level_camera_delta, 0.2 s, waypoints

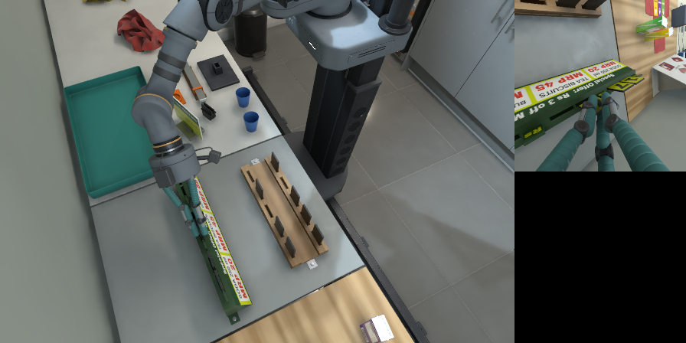R -136 744 301, 27 76 -59, 74 -56 -38, 10. Camera 1722, 0 85 53, 100 0 0

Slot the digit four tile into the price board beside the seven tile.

R500505500500500500490
